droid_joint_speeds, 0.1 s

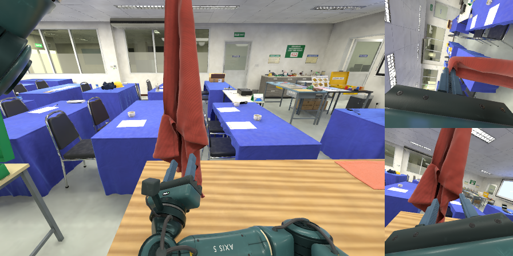R joints 57 4 -85 113 -47 -109 42, 461 26 1202, 97 -15 19, -22 -84 49, 50. L joints 128 3 -61 51 42 -81 -49, 599 47 1641, 98 0 -18, -18 0 -98, 4. Torso joints 492. Base. Head 0 24. Camera 122 0 1454, 91 0 -41, 0 -100 0

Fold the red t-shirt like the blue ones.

[-0.19, 0.05, -0.06, -0.21, -0.48, 0.19, -0.41, 0.58, -0.02, 0.02, 0.00, 0.05, -0.01, -0.01, 0.02, 1.00, 0.008, 0.000, 0.000, 0.00, 0.00, 0.00]
